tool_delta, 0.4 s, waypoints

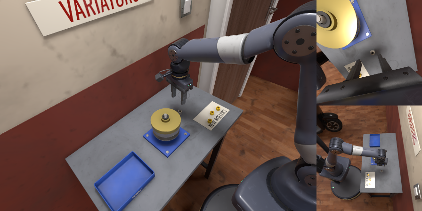R 58 507 545, 0 100 1, -60 -1 80, 50. Camera 631, -4 71 70, 100 6 0

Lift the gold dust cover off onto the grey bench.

R585461442501501585500
